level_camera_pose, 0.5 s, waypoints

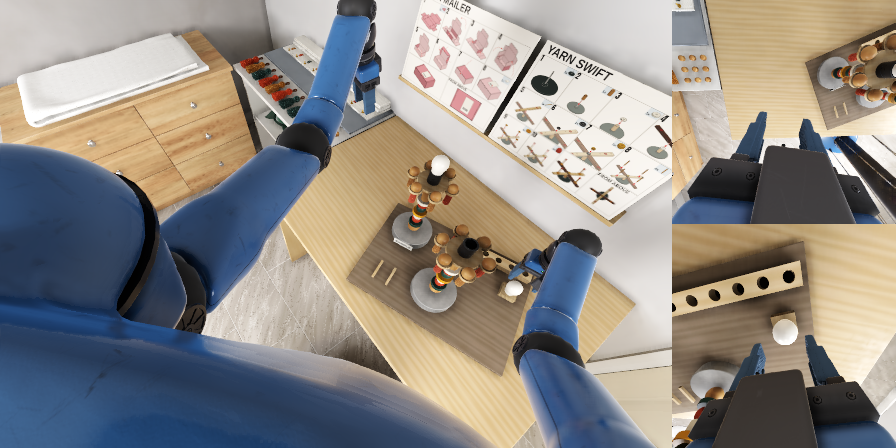R 553 803 307, 0 100 0, 81 0 -58, 59. L 77 483 689, 16 98 7, 39 0 -92, 48. Base. Camera 920, 0 85 53, 100 0 0
R638701327500600500581500442059 L519621422516598507539500408048 B500500500

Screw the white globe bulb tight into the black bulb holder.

R638716327500600500582500442059
